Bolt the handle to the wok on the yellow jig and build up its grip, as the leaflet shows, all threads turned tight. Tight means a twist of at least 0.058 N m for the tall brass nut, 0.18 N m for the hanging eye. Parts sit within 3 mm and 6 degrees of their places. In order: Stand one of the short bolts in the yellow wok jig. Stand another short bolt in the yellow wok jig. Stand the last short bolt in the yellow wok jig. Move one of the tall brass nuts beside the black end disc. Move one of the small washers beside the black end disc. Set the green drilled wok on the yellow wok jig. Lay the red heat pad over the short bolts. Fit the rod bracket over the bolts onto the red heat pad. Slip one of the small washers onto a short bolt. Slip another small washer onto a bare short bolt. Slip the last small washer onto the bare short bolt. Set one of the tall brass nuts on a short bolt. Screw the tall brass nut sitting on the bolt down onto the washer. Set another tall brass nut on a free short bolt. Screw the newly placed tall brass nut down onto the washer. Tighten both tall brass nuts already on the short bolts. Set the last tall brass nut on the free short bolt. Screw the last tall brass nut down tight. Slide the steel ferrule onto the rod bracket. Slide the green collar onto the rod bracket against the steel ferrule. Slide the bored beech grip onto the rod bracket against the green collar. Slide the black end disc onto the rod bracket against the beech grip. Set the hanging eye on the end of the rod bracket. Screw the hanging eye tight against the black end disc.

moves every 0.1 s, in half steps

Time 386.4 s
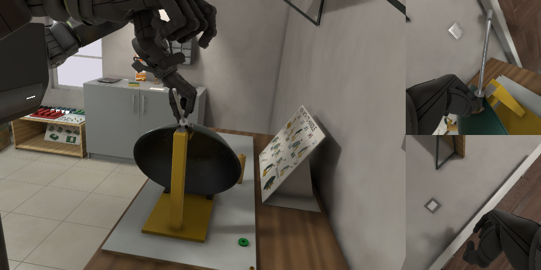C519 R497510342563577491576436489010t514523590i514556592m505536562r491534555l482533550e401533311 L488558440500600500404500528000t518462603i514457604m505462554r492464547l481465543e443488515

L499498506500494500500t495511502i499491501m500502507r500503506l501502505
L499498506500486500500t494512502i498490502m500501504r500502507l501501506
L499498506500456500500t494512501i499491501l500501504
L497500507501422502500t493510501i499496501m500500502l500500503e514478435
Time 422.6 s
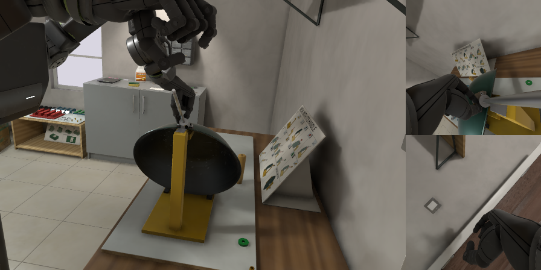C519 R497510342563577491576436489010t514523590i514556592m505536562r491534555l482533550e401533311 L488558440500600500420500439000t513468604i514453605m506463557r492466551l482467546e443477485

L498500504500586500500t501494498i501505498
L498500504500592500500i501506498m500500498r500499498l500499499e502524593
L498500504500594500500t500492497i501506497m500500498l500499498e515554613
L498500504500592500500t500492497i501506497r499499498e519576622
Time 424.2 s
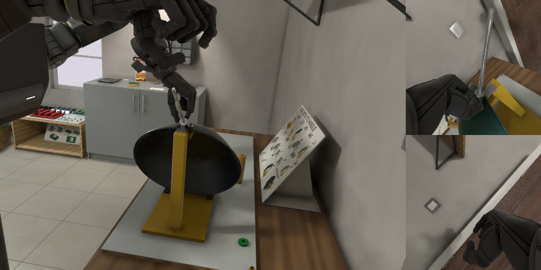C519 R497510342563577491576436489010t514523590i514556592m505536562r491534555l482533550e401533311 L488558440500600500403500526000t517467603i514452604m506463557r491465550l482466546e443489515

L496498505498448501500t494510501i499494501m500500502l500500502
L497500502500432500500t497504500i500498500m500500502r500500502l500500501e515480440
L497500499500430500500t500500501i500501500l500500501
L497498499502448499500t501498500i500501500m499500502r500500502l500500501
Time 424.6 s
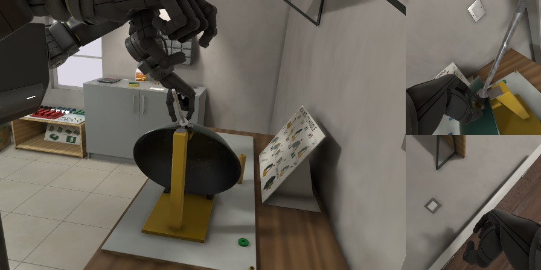C519 R497510343563577491576436489010t514523590i514556592m505536562r491534555l482533550e401533311 L488558440500600500401500488008t512476605i513447605m506463560r492466553l481466548e445486507

Lr500500502l500500501
L498498504500490500500m500500502
Ll501500501
hold
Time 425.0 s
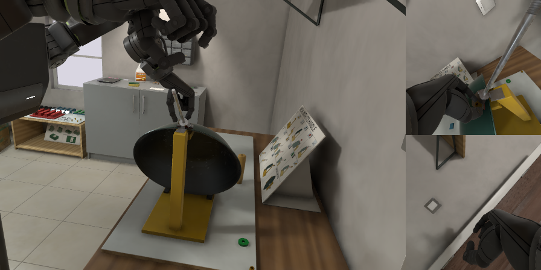C519 R497510343563577491576436489010t514523590i514556592m505536562r491534555l482533550e401533311 L488558440500600500402500480006t512474604i513447605m506463562r492466555l482466549e446485504

hold
Ll500501501
hold
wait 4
L498500504
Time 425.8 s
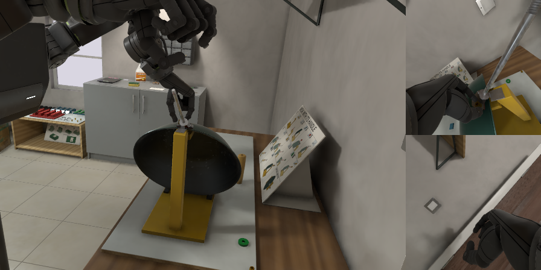C519 R497510343563577491576436489010t514523590i514556592m505536562r491534555l482533550e401533311 L488558440500600500402500480006t512474604i513447605m506463562r492466555l482467550e446485504

hold
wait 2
L497498502500466500500i500501500e496476457
L497498502500434500500e485448409
L497496502500408500500e478438377
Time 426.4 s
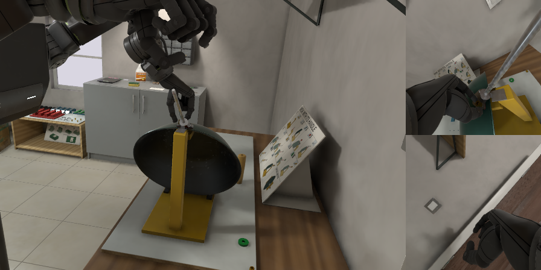C519 R497510343563577491576436489010t514523590i514556592m505536562r491534555l482533550e401533311 L488558441499600500406499465006t512474604i513448605m506463562r492466555l482467550e445482499

L498496501502406499500
L498496501502432499500
hold
L498498504500488500500
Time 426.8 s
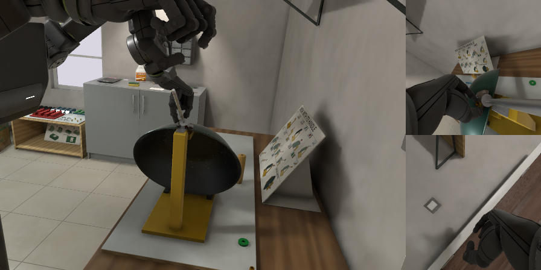C519 R497510342563577491576436488010t514523590i514556592m505536562r491534555l482533550e401533311 L488558440500600500428500431005t512474604i513448605m506463562r492466555l482467550e443477485

hold
L497498502
hold
hold
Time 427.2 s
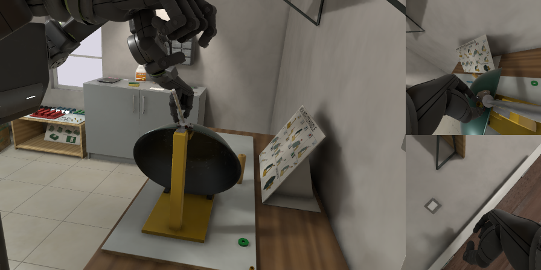C519 R497510343563577491576436489010t514523590i514556592m505536562r491534555l482533550e401533311 L488558441500600500430500429005t512474604i513448605m506463562r492466555l482467550e443477485

Lt500498500i500503500
Lt500496500i500505500
L499500503t500496500i501505500
Lt500496500i501506500e498498494
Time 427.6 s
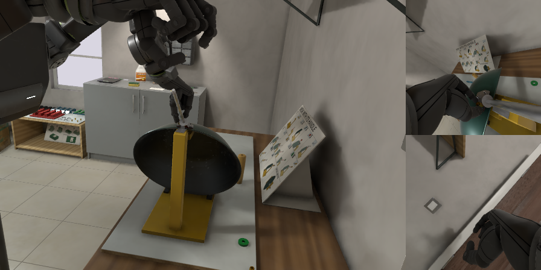C519 R497510343563577491576436489010t514523590i514556592m505536562r491534555l482533550e401533311 L488558441500600500430500429002t512472605i513451606m506463562r492466555l482467550e443477485

Lt501496499i501504499
Li501505498m500500498r500500498l501500498
Lm500500497
L498502504i500504498r500500498
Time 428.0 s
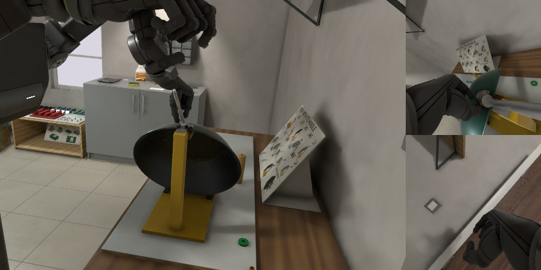C519 R497510343563577491576436489010t514523590i514556592m505536562r491534555l482533550e401533311 L488558440500600500430500429001t513472605i514452606m506463560r492466554l482467549e443477484

L498502504500504500500m500500497r500500498l500500498
L498502504500530500500
L499500503500560500500
L498500504500580500500
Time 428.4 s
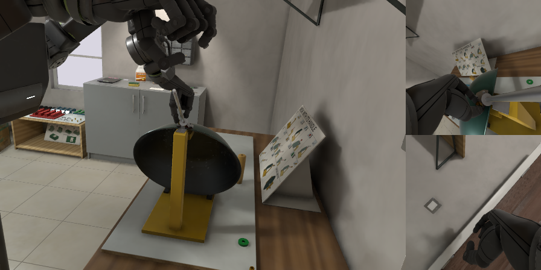C519 R497510342563577491576436489010t514523590i514556592m505536562r491534555l482533550e401533311 L488558440500600500420500439002t513472605i513452605m506463558r492466552l482467547e443476487

L498500504499590498500
L498500501499592498500e507538601
L497500499499592498500e515566617
L498498501500592500500e513578616
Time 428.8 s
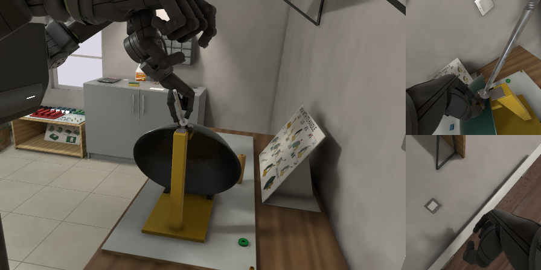C519 R497510343563577491576436489010t514523590i514556592m505536562r491534555l482533550e401533311 L488558440500600501401500488001t513471604i513452605m506463558r492466552l482467547e443481503

L499498503499586498500
L499498503499562498500
hold
hold
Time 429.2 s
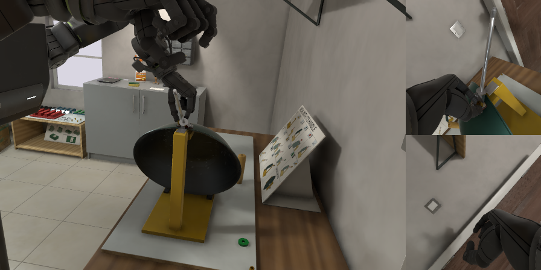C519 R497510343563577491576436489010t514523590i514556592m505536562r491534555l482533550e401533311 L488558441501600500404500526001t513471604i513452605m506463558r492466552l482467547e443489516

hold
hold
hold
Lt499498499i500502499
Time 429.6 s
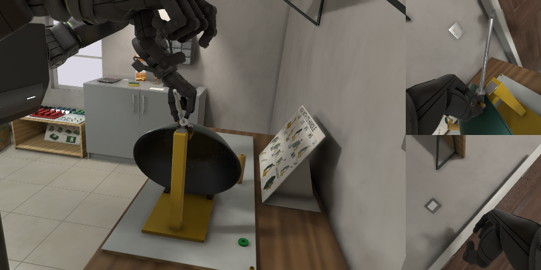C519 R497510343563577491576436489010t514523590i514556592m505536562r491534555l482533550e401533311 L488558441501600500404500528001t513471604i513452605m506463558r492466552l482467547e443489516

L496498501500496500500t500501500i500499500
L496498501500494500500
L497496499500488500500t500502500i500498500
L498498501500458500500
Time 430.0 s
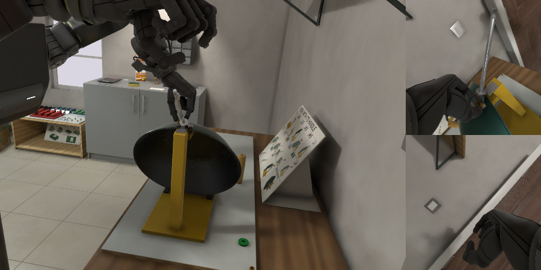C519 R497510343563577491576436489010t514523590i514556592m505536562r491534555l482533550e401533311 L488558441500600500403500525003t513472604i513451605m506463558r492466552l482467547e443489516

L498498501498422501500e516476434
L497500502500396500500i499498500m500500501r500500501l500500501e517462402
L497498499500384500500m500500502r500500502e504444372
L496498501502380499500e488434352
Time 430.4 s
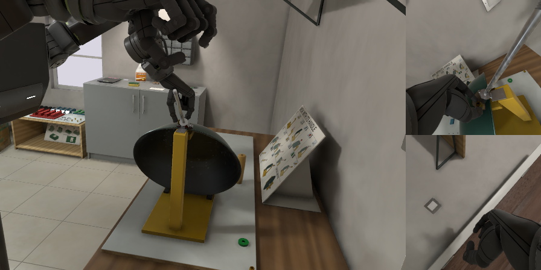C519 R497510343563577491576436489010t514523590i514556592m505536562r491534555l482533550e401533311 L488558441499600499406499466005t513474604i513449605m506463559r492466553l482467548e445483502

L498496501502386499500m500500502r500500502l500500501e485450361
L497494502502418499500l500500501
hold
L498498504m500500501l501500501
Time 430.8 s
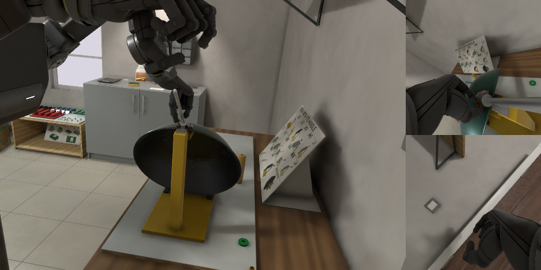C519 R497510342563577491576436488010t514523590i514556592m505536562r491534555l482533550e401533311 L488558440500600500429500429005t513474604i513448605m506463560r492466555l482467549e443477485

Lr500500501
Lm499500501
Lm499500501l500500501
hold
